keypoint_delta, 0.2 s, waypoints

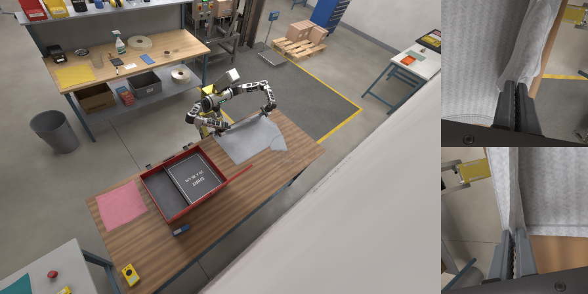R 154 1459 1230, -25 91 33, 56 42 -72, 5. L 595 1392 1466, -23 93 29, -57 -37 73, 3. Base. Camera 1512, 11 80 59, 99 -13 0

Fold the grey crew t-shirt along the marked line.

R508509489488489515492496510 L514521482496497504491495511
